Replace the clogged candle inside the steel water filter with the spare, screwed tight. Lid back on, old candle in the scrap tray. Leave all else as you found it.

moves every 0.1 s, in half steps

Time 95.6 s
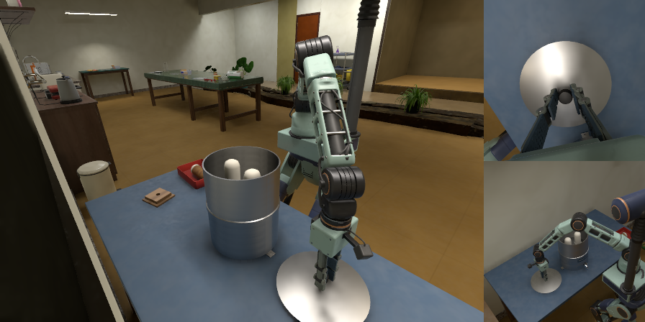C527 R551636349501600501422501437030e549512417

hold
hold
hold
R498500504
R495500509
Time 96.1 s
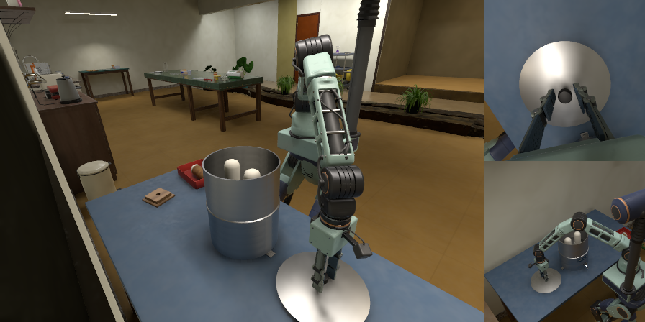C527 R551636349500600500422500437045e549511418

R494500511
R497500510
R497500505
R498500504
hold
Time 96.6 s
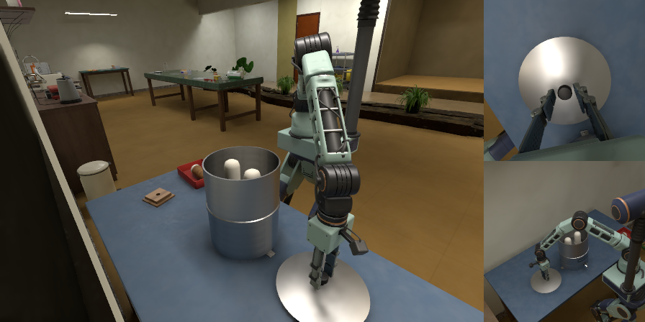C527 R550635351500600500422500437045e548510418

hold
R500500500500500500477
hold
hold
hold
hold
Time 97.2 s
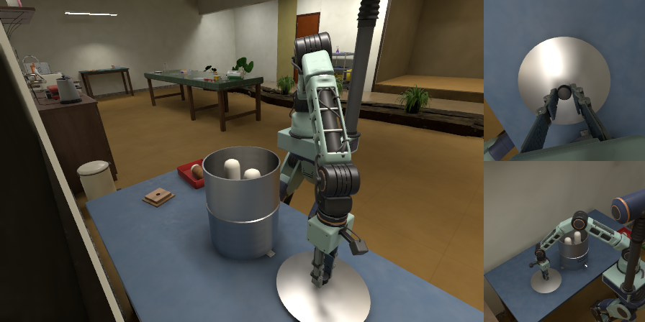C527 R550635351500600500422500437031e548509418

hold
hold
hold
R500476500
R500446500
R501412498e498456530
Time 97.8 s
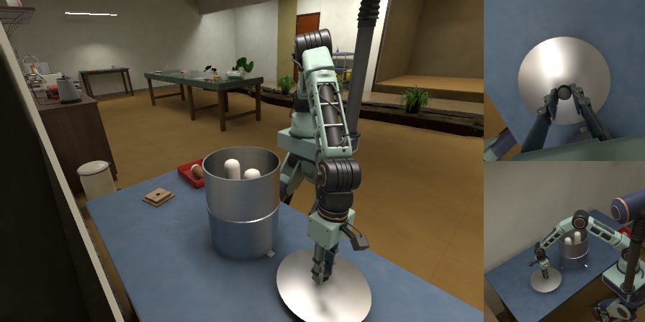C527 R550630351500600500422500437030e549506420

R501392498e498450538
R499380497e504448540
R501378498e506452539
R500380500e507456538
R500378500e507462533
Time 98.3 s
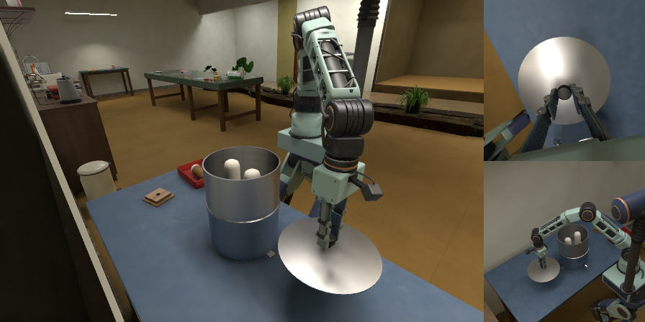C527 R550599351500600499422500437030e549493431

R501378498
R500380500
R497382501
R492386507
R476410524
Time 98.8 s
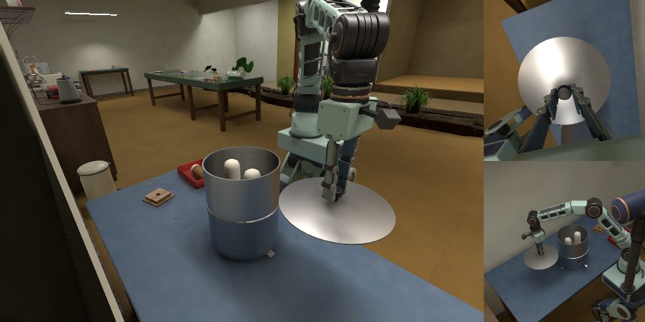C527 R549567352500600500423500437030e552485439

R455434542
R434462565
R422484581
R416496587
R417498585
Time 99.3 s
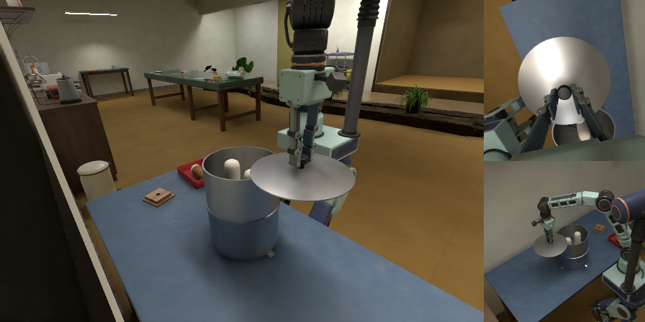C527 R532558370500600499423499437030e549476455

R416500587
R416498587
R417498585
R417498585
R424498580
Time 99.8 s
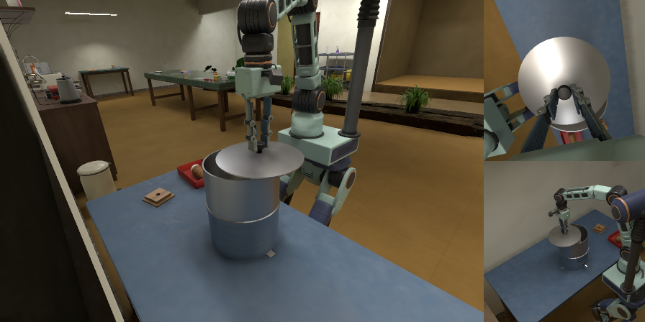C527 R511558391500600499423499437030e549470469

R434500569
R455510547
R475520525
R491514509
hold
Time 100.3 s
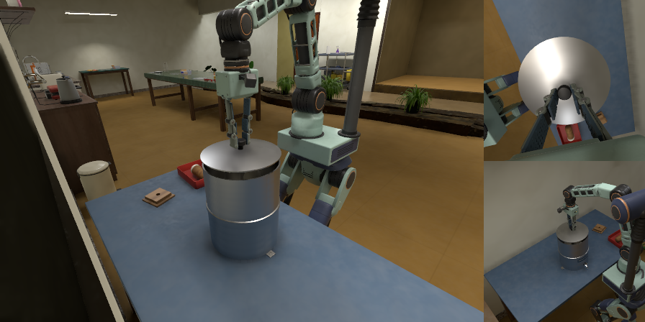C527 R499561404500600500423500437030e548469473

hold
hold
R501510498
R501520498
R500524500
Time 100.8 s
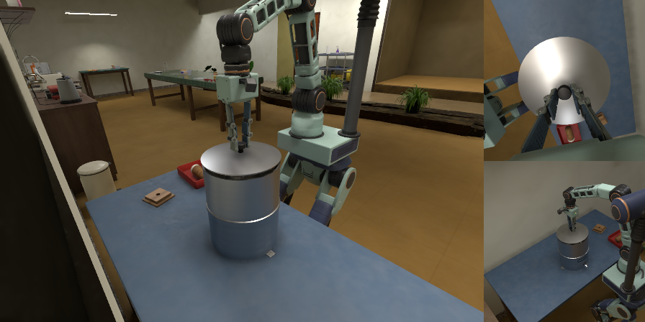C527 R499564404500600500423500437030e548470472

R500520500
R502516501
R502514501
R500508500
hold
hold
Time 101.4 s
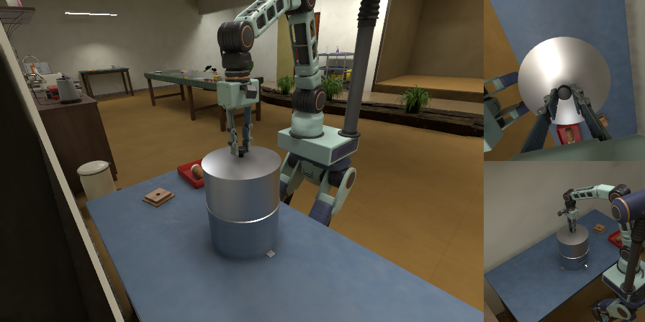C527 R499567404499600500423499437030e547470472

R500506500501500498537
hold
hold
hold
hold
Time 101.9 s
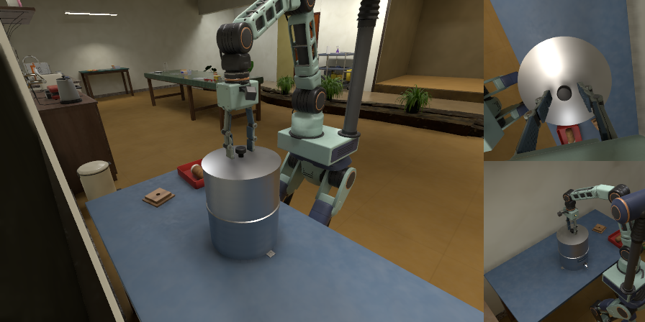C527 R499568404500600500423500437068e546470471

hold
R500486500
R500462500
R500436500
R500416500
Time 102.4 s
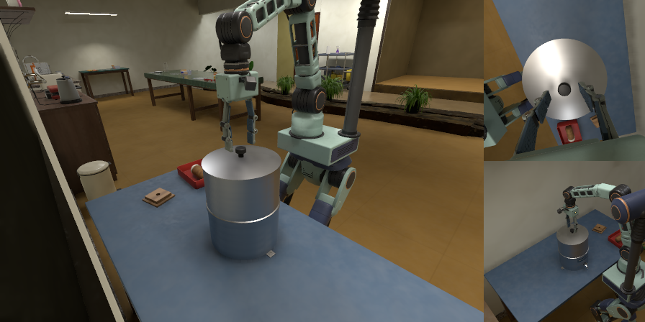C527 R499560404500600500423500437068e548469473

R500416500
R500434500
R500460500
R498484499
hold
